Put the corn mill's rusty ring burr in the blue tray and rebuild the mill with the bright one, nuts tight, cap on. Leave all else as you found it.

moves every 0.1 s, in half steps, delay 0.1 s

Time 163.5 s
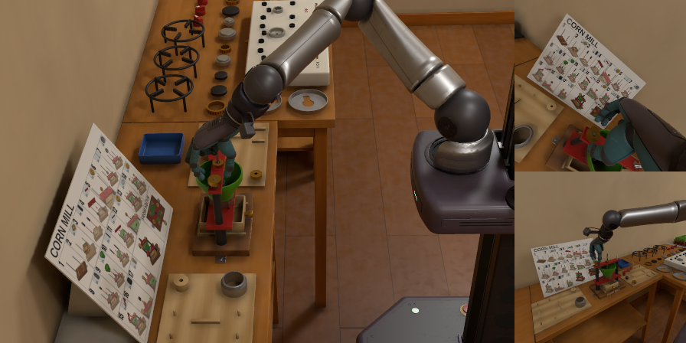C539 R464761577500600500400500504039t515520625i524574626m506574625r490540566l479539560e543702651

R502506502
R502516502
R502522502
R502524500
R502518500
hold
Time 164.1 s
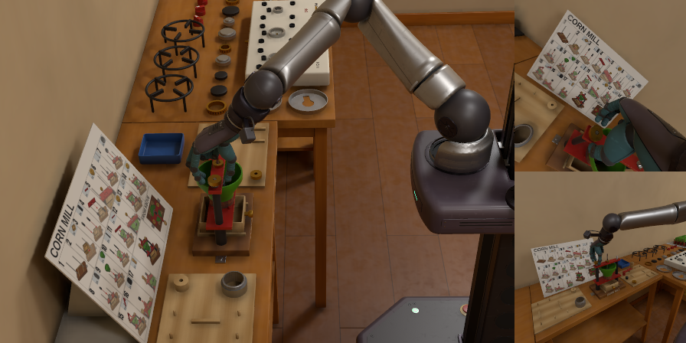C539 R464765577500600500400500504039t515520625i524574626m506574625r490540566l479539560e543702651

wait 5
R504500500
hold
hold
hold
R490498488500500502500
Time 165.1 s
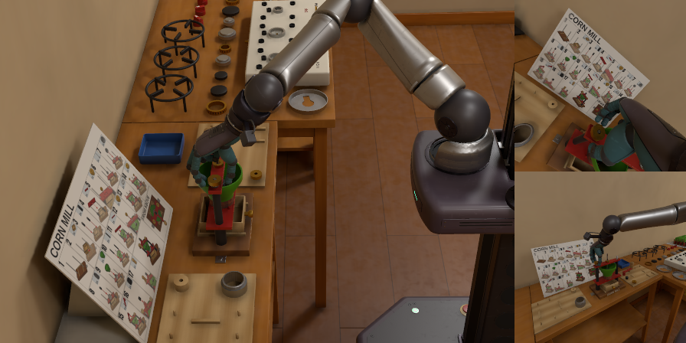C539 R464766577500600500400500504039t515520625i524574626m506574625r490540566l479539560e543703651

R475498479
R467498481e471514481
R472500495
R484498513
R495498522
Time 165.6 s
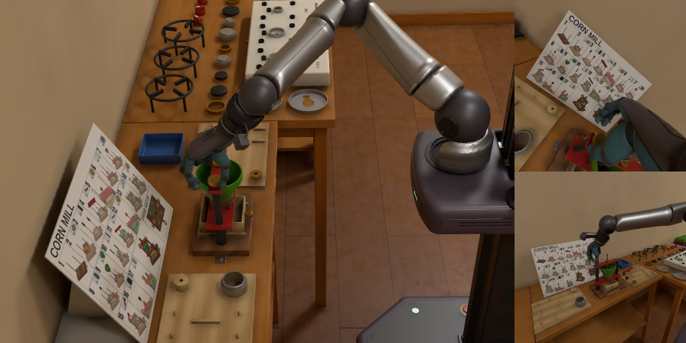C539 R460766574500600500400500504043t515515625i524574626m506574625r490540566l479539560e539704648

R497498530t499506499
R495500532t497508499
R489500532t494509499
R483500529t493512498
R477498519t492516498
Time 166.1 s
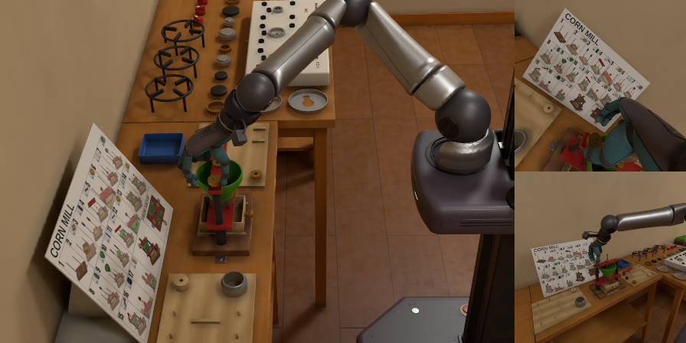C539 R460766578500600500400500504048t520510625i524574626m506574625r490540566l479539560e541704650

R472498505t494519498
R476498489t500519498
R485498475t504514498e479508483
R495498470t505507499
R505498470t505500501
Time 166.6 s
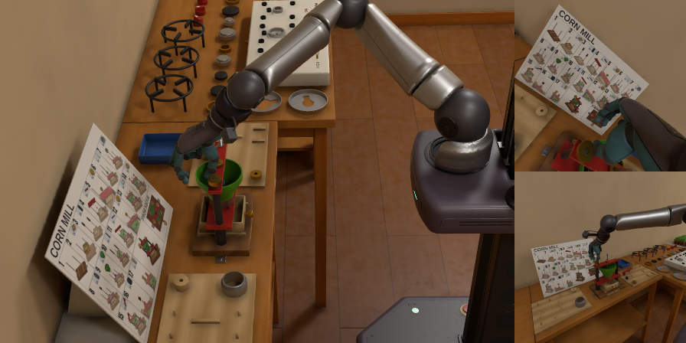C539 R455766579500600500400500504029t510529622i524574626m506574625r490540566l479539560e539705649

R513498476t505495502
R521500481t505491503
R526500491t503488503
R528500501t501485503
R527500515t498484502
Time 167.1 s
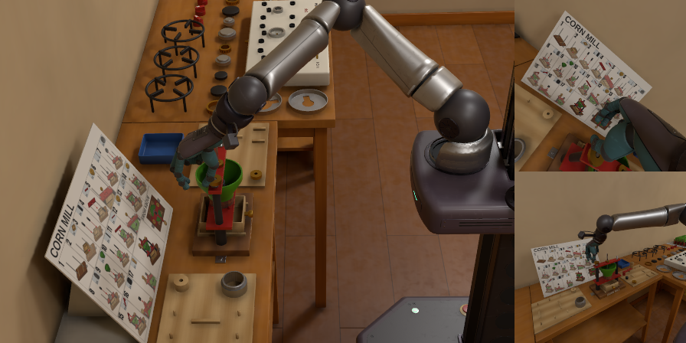C539 R457765574499600500400499504028t520531623i524574626m506574625r490540566l479539560e538704647

R519500527t495486501
R511500534t493490500e517506523
R499500536t492497500
R491500530t493502500
R483500523t495506500
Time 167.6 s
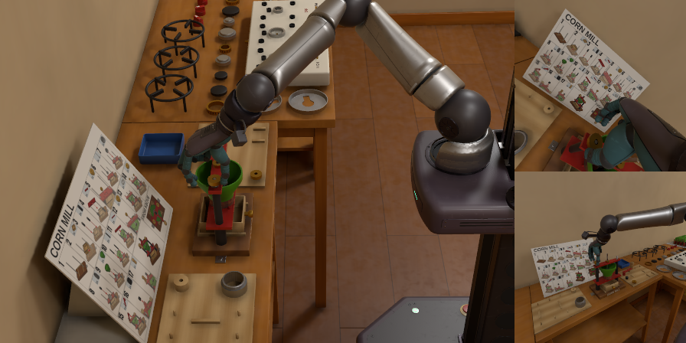C539 R460766578500600500400500504050t515509625i524574626m506574625r490540566l479539560e541705651

R478500511t498510499
R478500501t501511499
R482498487t504510499
R487498476t506508500
R495498468t508506500
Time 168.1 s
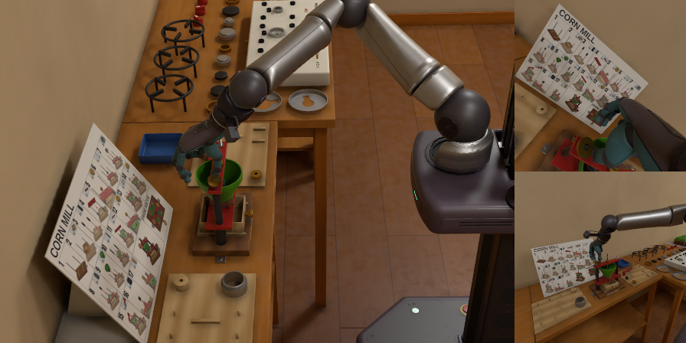C539 R456766580500600500400500504041t508518623i524574626m506574625r490540566l479539560e540706650

R505500466t510503501
R515500467t511498502e490500486
R523502477500500500500t510492502
R528502491t506488502
R528502503t501486502
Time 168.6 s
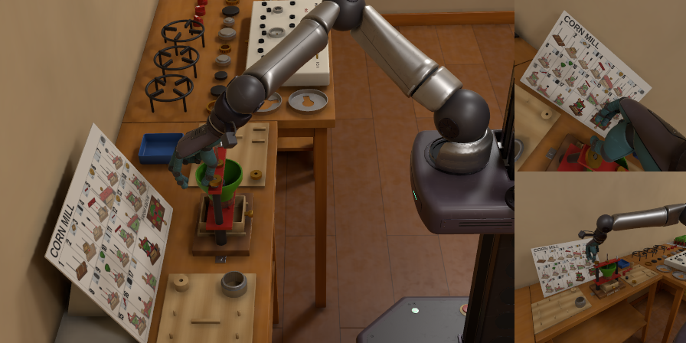C539 R455765575500600500400500504028t519531623i524574626m506574625r490540566l479539560e537705647

R525500515t497489501
R519498523t495492501
R509498530t493496500
R503498532t492500500
R507500532t493504500
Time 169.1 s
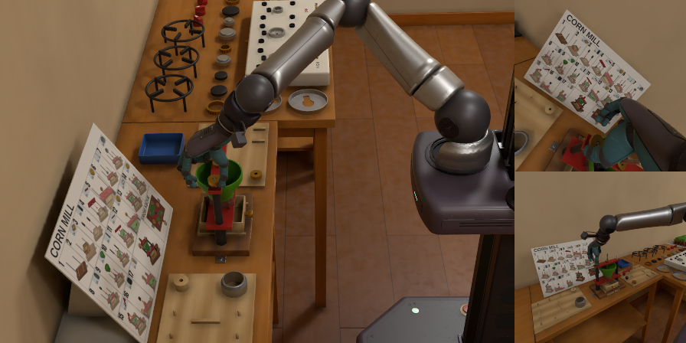C539 R460766577500600500400500504048t519511625i524574626m506574625r490540566l479539560e541704650

R517500523t495508500e517502521
R526496501t497510499e510498512
R533494481t499508499
R527494477t502503500
hold
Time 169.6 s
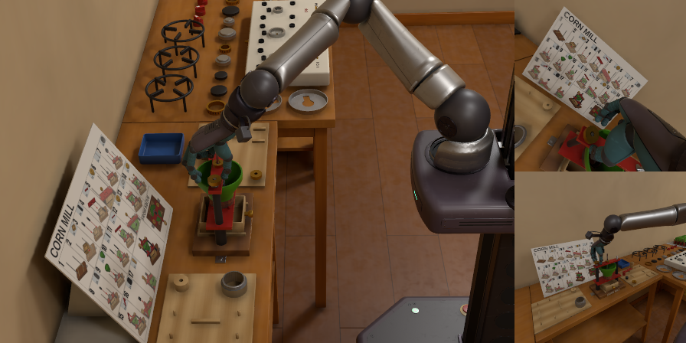C539 R462765579500600500400500504040t512519624i524574626m506574625r490540566l479539560e543704652

hold
hold
R502498498
hold
Rt500506500i500494500m500495501
R502498500
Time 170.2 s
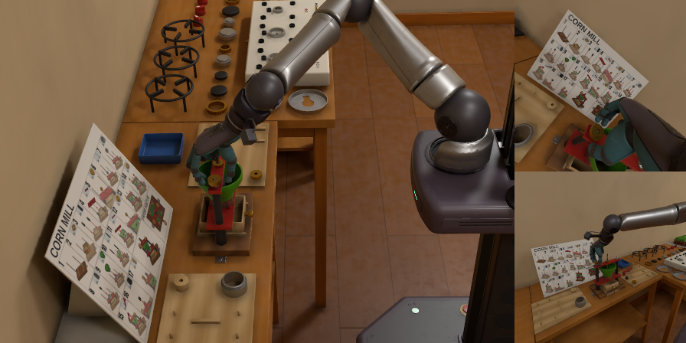C539 R464765577500600500400500504039t515520625i524573626m506574625r490540566l479539560e543703651

R502498500t500506500i500494500m500495500
Rt500505500i500494500m500494500
Rt500505500i500494500m500494500
Rt500500499i500498500m500494500
Rt501505499i500497499m500498499
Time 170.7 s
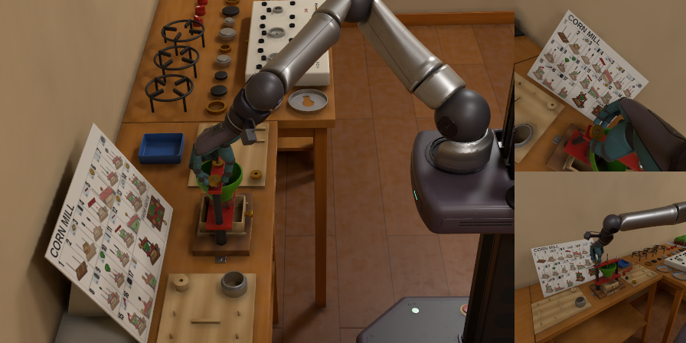C539 R464765577500600500400500504024t515526625i524565626m506566626r490540566l479539560e543703651

Rt501512497i499494498m500496498r500500498l500500498
Rt502518495i499491497m500494496r500500497l501500497
R502498500r500500497
R502496500m500493498r500500497l501501497
R502482500r500500497
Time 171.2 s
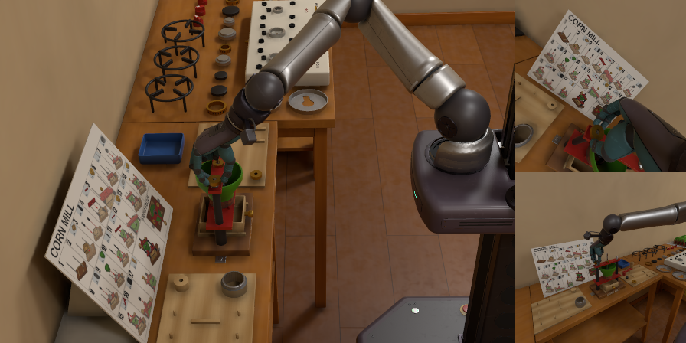C539 R464765577500600500400500504022t515528624i524565626m506565625r490540563l479539557e543703651

R502466500t501513497i498492498m500494498r500500497l500500498
R502442502r500500497l500500498e512484498
R504426512500498500500l500500498e520480503
R511416540500494500500t502515496i499491498r500501497l500501498e541484525
R523416575500490500500t502517495m500494497l500501498e564492548
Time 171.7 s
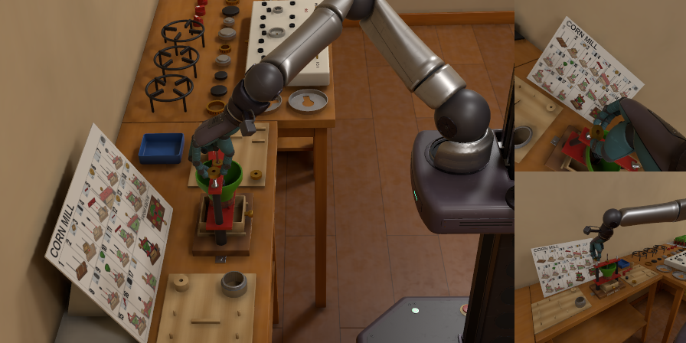C539 R464757578500600500400500504022t515528625i524565626m506564625r490540559l479540554e546700652

R532438609500486500500t502519494i499490497m500493497e583512573
R537464633500482500500i498490497r500501499l500501499e595532587
R541488645500480500500t502518495l500501499e601548591
R541498649500480500500r499501499e603558587
R541502649500480500500e601564579
